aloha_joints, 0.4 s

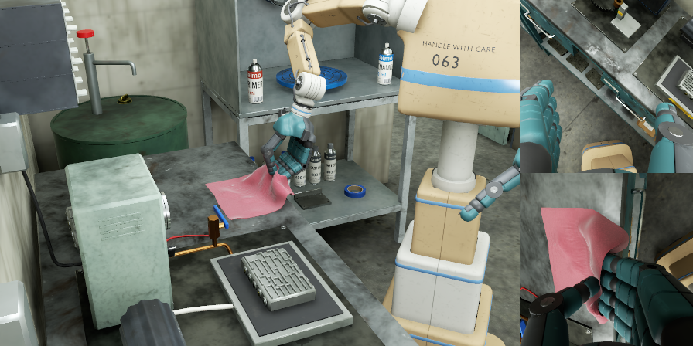R joints -52 67 137 21 -63 -95, 179 -487 72, 26 -25 -93, -66 65 -36, 0, tips 0 -24 177, 43 -2 181, 14 -2 181, -14 -2 181, -43 -2 181. L joints 27 10 113 20 -103 108, 595 176 248, 53 -21 -82, -6 -98 21, 156, tips 0 97 180, 43 -93 183, 14 -93 183, -14 -93 183, -43 -93 183. Torso joints 677. Camera 1656 127 837, -82 -38 -44, -41 91 -2
[0.471, 0.182, 1.976, 0.350, -1.802, 1.879, 1.00, 0.000, 0.097, 0.180, 0.043, -0.093, 0.183, 0.014, -0.093, 0.183, -0.014, -0.093, 0.183, -0.043, -0.093, 0.183, -0.900, 1.168, 2.399, 0.364, -1.102, -1.655, 0.00, 0.000, -0.024, 0.177, 0.043, -0.002, 0.181, 0.014, -0.002, 0.181, -0.014, -0.002, 0.181, -0.043, -0.002, 0.181, 0.677]

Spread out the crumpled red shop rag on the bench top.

[0.471, 0.182, 1.976, 0.350, -1.802, 1.878, 1.00, 0.000, 0.097, 0.180, 0.043, -0.093, 0.183, 0.014, -0.093, 0.183, -0.014, -0.093, 0.183, -0.043, -0.093, 0.183, -0.896, 1.171, 2.402, 0.321, -1.112, -1.636, 0.00, 0.000, -0.005, 0.170, 0.043, -0.008, 0.178, 0.014, -0.008, 0.178, -0.014, -0.008, 0.178, -0.043, -0.008, 0.178, 0.677]
